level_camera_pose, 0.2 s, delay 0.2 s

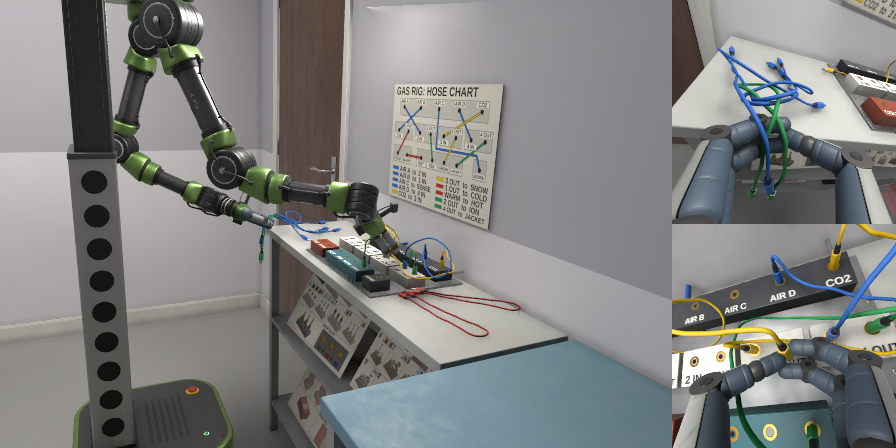R 161 416 1373, 51 80 33, 34 16 -93, 0, tips 0 -7 129, 12 13 133, -12 1 128. L -202 444 1737, 89 40 22, 32 -19 -93, 0, tips 0 4 129, 12 -2 131, -12 -3 130. Base. Camera 1334, 1 24 97, 100 -3 0
R540604593551580533534516407000t500500500i500500500m500500500 L450611684589540522532481407000t500500500i500500500m500500500 B500500500

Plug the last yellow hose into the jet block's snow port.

R542606594550581531534515407000t500508495i500487493m500498499 Lt500494496i500506497m500505497
